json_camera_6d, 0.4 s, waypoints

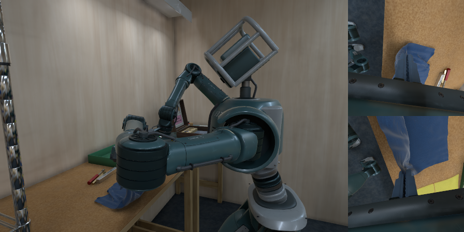R -67 188 944, -19 96 23, -90 -26 36, 2. L -171 225 706, -22 94 24, -87 -31 38, 2. Base. Camera 434, -2 -99 -14
{"right": {"position": [-0.067, 0.188, 0.944], "rotation": [-0.400, 0.137, -0.906, -0.898, -0.259, 0.357], "gripper": 0.002}, "left": {"position": [-0.171, 0.225, 0.706], "rotation": [-0.436, 0.128, -0.891, -0.872, -0.307, 0.382], "gripper": 0.002}, "base": [0.000, 0.000, 0.000]}

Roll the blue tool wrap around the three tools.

{"right": {"position": [-0.008, 0.254, 0.927], "rotation": [-0.400, 0.134, -0.907, -0.914, -0.133, 0.383], "gripper": 0.003}, "left": {"position": [-0.111, 0.290, 0.690], "rotation": [-0.436, 0.133, -0.890, -0.894, -0.176, 0.411], "gripper": 0.005}, "base": [0.000, 0.000, 0.000]}
